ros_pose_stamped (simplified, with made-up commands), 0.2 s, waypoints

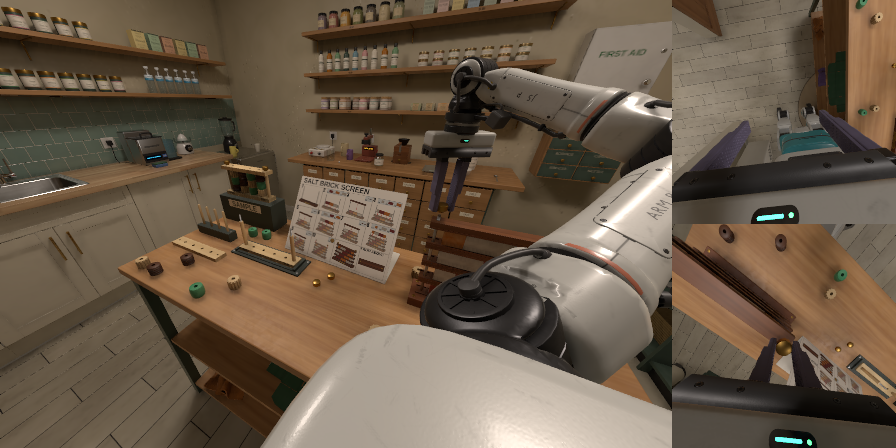R 110 -639 307, 0 0 -100, 87 50 0, 29. L 363 85 492, 0 0 -100, 0 -100 0, 128. Base. Head -63 29. Camera 112 -81 527, 40 -78 -48, -89 -45 0
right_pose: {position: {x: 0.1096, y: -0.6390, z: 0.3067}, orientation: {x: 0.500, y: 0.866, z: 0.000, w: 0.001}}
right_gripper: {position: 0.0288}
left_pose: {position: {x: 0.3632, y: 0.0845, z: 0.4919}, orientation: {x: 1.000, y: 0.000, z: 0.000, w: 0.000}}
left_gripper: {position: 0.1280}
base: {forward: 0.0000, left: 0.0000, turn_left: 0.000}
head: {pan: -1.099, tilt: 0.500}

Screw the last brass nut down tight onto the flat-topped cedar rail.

right_pose: {position: {x: 0.1095, y: -0.6390, z: 0.3001}, orientation: {x: 0.500, y: 0.866, z: 0.000, w: 0.002}}
right_gripper: {position: 0.0000}
left_pose: {position: {x: 0.3630, y: 0.0846, z: 0.4919}, orientation: {x: 1.000, y: 0.000, z: 0.000, w: 0.000}}
base: {forward: 0.0001, left: 0.0000, turn_left: 0.000}
